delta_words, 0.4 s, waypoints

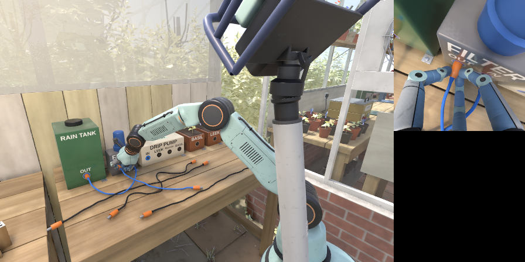R -354 479 861, -48 79 40, 79 18 59, 6, tips 0 -24 145, 6 2 148, -2 2 146. Base. Camera 527, 0 32 95, 100 -1 0

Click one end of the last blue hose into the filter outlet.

R right 2 up 1 near 1 tipaway 0 open 10t500480499i500502499m495502501 B500500500
